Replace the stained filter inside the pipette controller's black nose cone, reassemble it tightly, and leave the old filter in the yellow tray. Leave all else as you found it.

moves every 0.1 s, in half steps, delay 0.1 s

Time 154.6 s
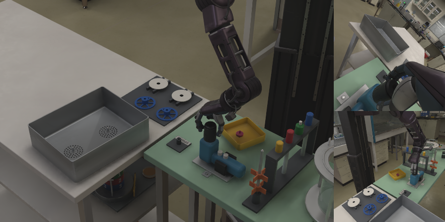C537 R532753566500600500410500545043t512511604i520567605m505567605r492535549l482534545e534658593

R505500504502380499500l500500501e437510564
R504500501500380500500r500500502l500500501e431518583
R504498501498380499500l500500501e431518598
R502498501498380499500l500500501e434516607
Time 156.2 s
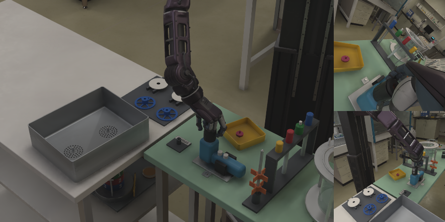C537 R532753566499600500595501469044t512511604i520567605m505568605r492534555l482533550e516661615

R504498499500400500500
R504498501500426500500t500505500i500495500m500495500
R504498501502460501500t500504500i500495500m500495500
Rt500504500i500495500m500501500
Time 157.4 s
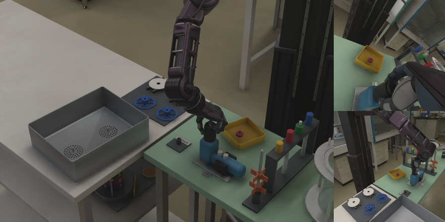C537 R533753566500600500599500517030t512518604i520560605m505562605r492534552l483533547e525665606

R502498501500562500500t502518495i499490498m499490497r500500498l500500498
R502498501498562499500t501514497i499492499m499492498r500500498
R502498501498562499500t501516496i499491498m500491498r500500498l500501498
R502498501500564500500t501514497i499492498m500493498
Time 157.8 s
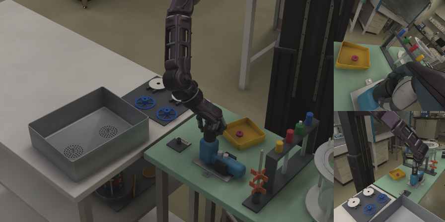C537 R533753566500600500597500474029t513519604i520560605m505561605r492533550l483533545e517662614

R502500501500562500500r499501498
R502500501499562502500l500501499
R502498501498562501500
R502498501498562499500r500501499
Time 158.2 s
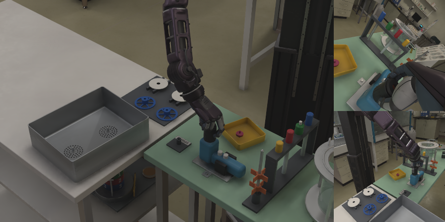C537 R533753566500600500577500436030t513519604i520560605m505561605r492534548l482534544e512659622

R500500500500562500500l500501499
R500498500500562500500
R502498501499562502500
R500498500499562502500
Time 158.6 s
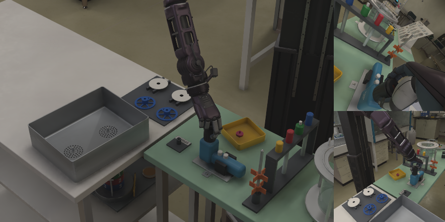C537 R533753566500600500538500408030t513519604i520560605m505561605r492535547l482535543e510655623

R500498500499562502500e501508504
R500498500500562500500r500501500
R500498500500562500500e502524515
R500500500499562502500t500514497
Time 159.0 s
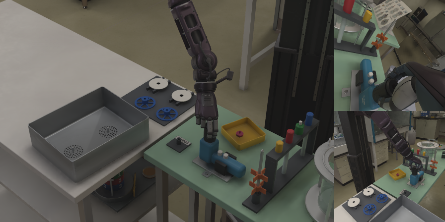C537 R533753566500600500496500400030t513518604i520560605m505561605r492535547l482535542e510657624

R500498500499562502500
R500498500499562502500e512520489
R500500500500562500500
R500500500499562502500t500516496m500492498
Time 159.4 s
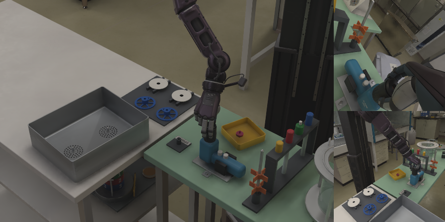C537 R533753566500600500460500408030t513518604i520560605m505561605r492536547l482535542e512661624

R499498502499562502500e519520479
R499498502499562502500
R500500500500562500500t500517495i499492498m500492497e523514467
R499500502500562500500t500520494i499491498m500491497
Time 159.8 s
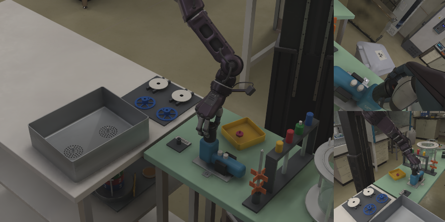C537 R533753566500600500425500433030t513518604i520560605m505561605r492536547l482535542e516665620

R499498502499562502500t501522493i498490497m500490496e524514470
R501498502499562502500i498490498e528506463
R502500501500562500500m499490497e529494452
R502498501500562500500e531482445
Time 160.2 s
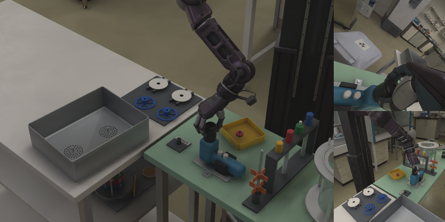C537 R533753566500600500404500470029t513518604i520560605m506561605r492536547l482535542e521668613

R501498502500560500500e532478443
R499498502501562502500e535478446
R499498502502562501500e532484455
R501498502500562500500e532490464
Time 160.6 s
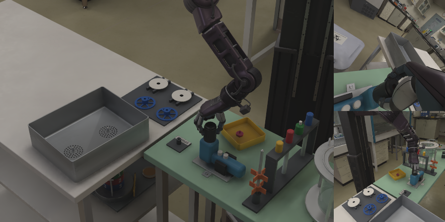C537 R533753565500600500402500518029t512518604i520559605m505561605r492536547l482535542e529663600

R501498502500562500500e527492473
R501498504500562500500e527498475
R503498505500560500500t506522494e526500477
R503498505500542500500
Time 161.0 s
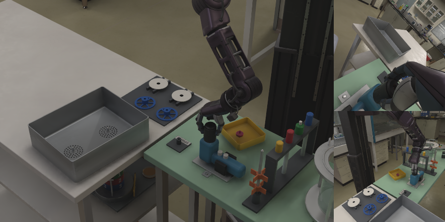C537 R533753565500600500415500552029t508518604i520559605m505561605r492536547l482535542e533662596

R503498503500486500500t509522494e494502505
hold
hold
hold
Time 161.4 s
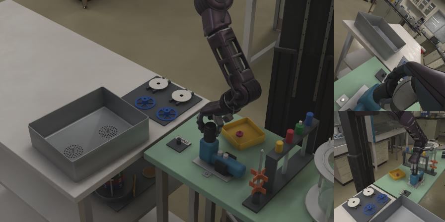C537 R533753565499600500417500556029t511518604i520559605m505560605r492536547l482535542e533662596

hold
Rt504515496i499494498m500494498
R504498501t501504500i500499500m500498500e504494493
R504498501500498500500t500498500i500501500m500501500e505490491
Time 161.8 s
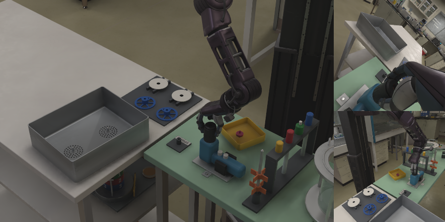C537 R533753565500600500417500556030t511517604i521559605m505561605r492536547l482535542e534662595

R504498501500492500500t500496500i500503500m500504500e502488492
R504498501500468500500t500494500i500507500m500506500r500500501l500500501e494486498
R504498501500440500500t501494500i499508500m500507500r500500503l500499503
R502498501500412500500t501496500m500504500r500499503l501497503
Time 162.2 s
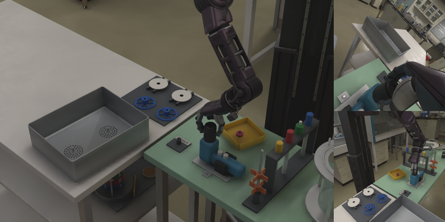C537 R533753565499600500410500544039t511513604i521564605m505565605r492536547l482535543e534660594

R503500503500396500500t501506500i499495500m500495500r500498507l501498507e459488531
R503500503500398500500t501507500i500495500m500495500r500498506e449502549
R503500503500414500500i500495500m500495500l500500504e449512558
R502498501499448502500t500504500i500495500m500495500
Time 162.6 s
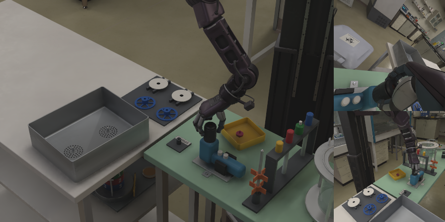C537 R533753566500600500402500479035t512516604i520563605m505563605r492534555l482533550e527658600

Rt500499500i500495500m500495500
Ri500499500m500495500
Rt500506499i500497499m500498499
Rt501518496i499491498m500493497r500501498l500500498
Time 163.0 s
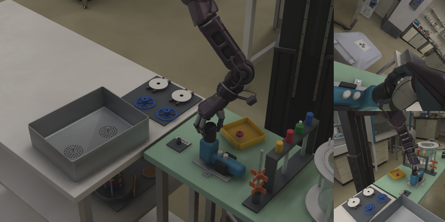C537 R533753566499600500407499464033t513515604i520561606m505560606r492533555l482533550e523659604

R504498501500502500500t502528492i499486496m500488495r500500497
R504498499500506500500t502529491i498485496m500486495l501500498
R502498499500512500500t503528490i498484495m500485494r500500498l501501498
R502498499500518500500t503528490r500500498
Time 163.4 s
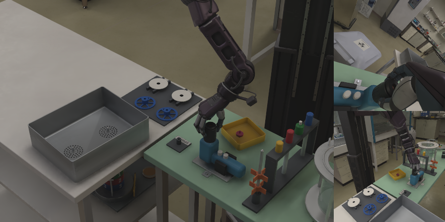C537 R533753566499600500406499467029t512518604i520560605m505560605r492534553l482533548e523659604

R502498501498524499500r500500498l500500498
R502498501498526499500t505528490r500500498l500500498
R502498501500526500500
R502498501500526500500t508529490i498485496r500500498l500500498
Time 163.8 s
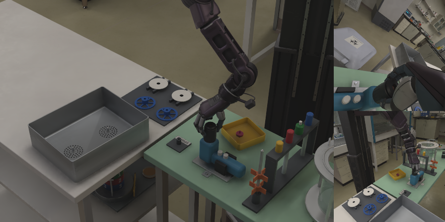C537 R533753565500600499402500482028t508518604i520559605m506560605r492534550l482533546e524660604

R504498501500526500500
R503498503500526500500t512529490m499484494r500501498l500501498
R503498503500524500500
R503498503500518500500t515529490m498483494
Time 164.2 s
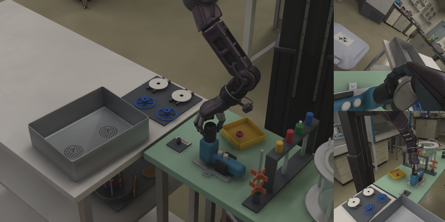C537 R533753565500600499400500498028t505519604i521558605m507560605r492534548l482534544e526662603

R503498503500500500500
R503498503500494500500t518530489r499501499l500501499
hold
Rt519530489
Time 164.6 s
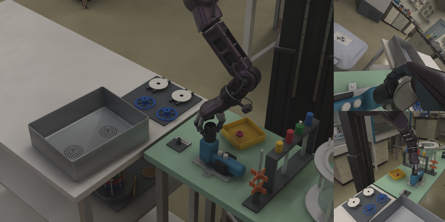C537 R533753565500600499400500499028t506519604i521558605m506560605r492535547l482535543e526662603

hold
R504498501500500500500
hold
hold
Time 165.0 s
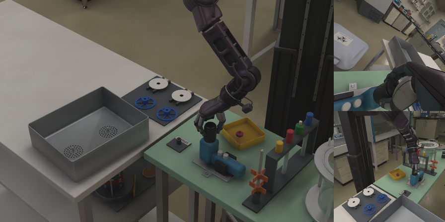C537 R533753565500600499400500498028t510519604i521558605m506561605r491535547l482535542e526662603

hold
Rt515530488r500501500
R504498501500500500500
hold
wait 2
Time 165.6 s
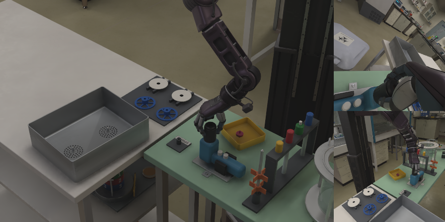C537 R533753565500600499400500497028t513519604i521558605m506561605r491536547l482535542e526662603

R501498502500506500500t509518495i498491498m499489497
R503498503500508500500t502503500i500498500m500498500
R503498503500508500500t500498500i500502500m500502500
Rt500496500i500504500m500504500
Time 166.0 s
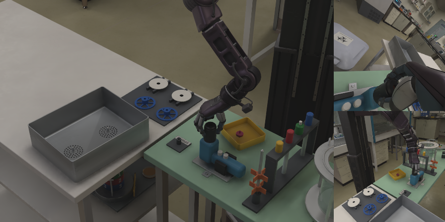C537 R533753565500600499400500499030t513518604i521559605m506562606r491536547l482535542e526662603

Rt500492499i499508499m500507499r500499501l500499501
Rt500489500i499512500m499511499r500500503l501498502
Rt500493500i499508500m499506500r500499504l500499503
Rm500502500r500497504l501498504
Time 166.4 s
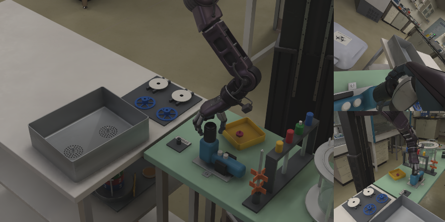C537 R533753565500600499400500500050t512508604i520570605m505572605r491536549l482534544e526663603

Rt500501500m500498500r500498505l500499505
R502492501t500493500i500508500m500507500
R502482501r500501503
R502462501i500506500r500500501l500500501
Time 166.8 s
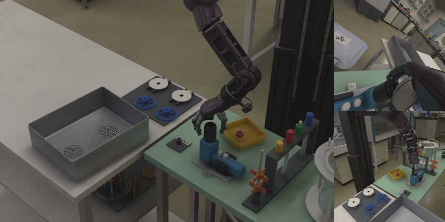C537 R533752565500600499400500500056t512505604i520574605m505574605r492533554l482533549e526662603

R502440501m500502500r500500501e483448495
R500418506e481418488
R499404516l501500501e480400490
R494406534e479402502
